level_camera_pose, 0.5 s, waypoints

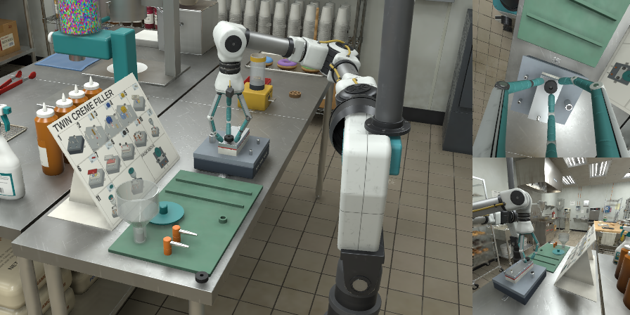R -6 700 1479, 0 100 0, -87 0 49, 37, tips 0 -25 199, 21 12 199, -21 13 199. Base. Camera 808, 1 46 89, 100 -2 0
R499675620500600500413500549037t500500500i500500500m500500500 B500500500

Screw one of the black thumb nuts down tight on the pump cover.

R498675620500600499400500503025t500503500i493496500m505496500
